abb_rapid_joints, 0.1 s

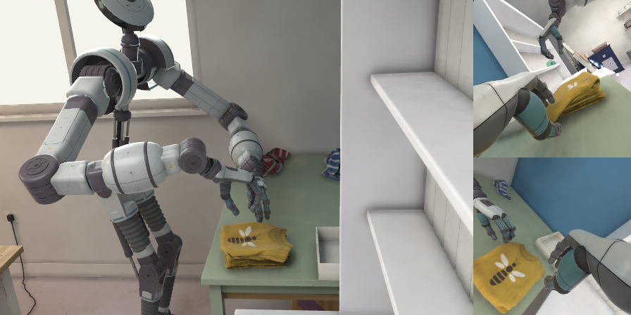R joints 11 66 0 110 78 -54 -18, 596 -452 1010, 13 4 -99, 83 54 14, 30, tips 21 33 153, 30 84 155, 6 83 155. L joints 55 28 -82 96 2 -8 48, 588 -202 847, 27 -55 -79, -36 70 -61, 52, tips 21 -22 153, 30 -94 155, 6 -95 154. Torso joints 550. Base. Camera 970 -1756 1685, -27 90 -35, 96 26 -7
T_ROB_R: MoveAbsJ [10.7,66.1,0.4,110.1,78.2,-54.0,-18.2], vmax, fine, tool0;
T_ROB_R: g_MoveTo 30.3;
T_ROB_R: Set_thumb [21.4,32.6,153.1];
T_ROB_R: Set_index [29.6,83.5,155.1];
T_ROB_R: Set_middle [5.8,83.1,154.8];
T_ROB_L: MoveAbsJ [55.2,28.0,-82.3,96.4,1.7,-7.9,48.2], vmax, fine, tool0;
T_ROB_L: g_MoveTo 51.9;
T_ROB_L: Set_thumb [21.1,-22.1,153.2];
T_ROB_L: Set_index [29.9,-94.3,154.6];
T_ROB_L: Set_middle [5.7,-94.5,154.5];
Set_torso [549.5];
Set_base [0.0,0.0,0.0];

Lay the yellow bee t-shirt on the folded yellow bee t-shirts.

T_ROB_R: g_MoveTo 30.1;
T_ROB_R: Set_thumb [21.2,32.4,153.5];
T_ROB_R: Set_index [29.6,83.9,154.8];
T_ROB_R: Set_middle [5.8,83.6,154.7];
T_ROB_L: MoveAbsJ [55.0,27.3,-82.1,95.5,1.5,-7.7,48.0], vmax, fine, tool0;
T_ROB_L: Set_thumb [21.2,-21.8,153.2];
T_ROB_L: Set_index [29.8,-94.5,154.6];
